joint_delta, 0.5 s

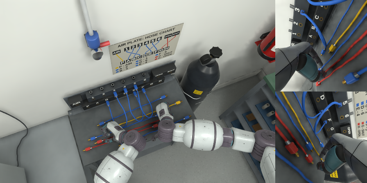R joints 52 36 -72 101 -3 -90 49, 661 -204 800, 7 -59 -80, 100 5 5, 7, tips 21 39 153, 23 78 155, 8 55 93. L joints 44 28 -60 98 -11 -97 45, 654 188 801, -2 60 -80, -99 -10 -5, 7, tips 21 -38 153, 24 -77 155, 8 -54 93. Torso joints 547. Base. Camera 347 153 2059, 36 -17 -92, -37 -93 2

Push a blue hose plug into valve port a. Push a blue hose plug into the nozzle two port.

R547449514369526575464501t500500500i500500500m500500500 L552455510385519563478500t500500500i500501500m500500500 B500500500
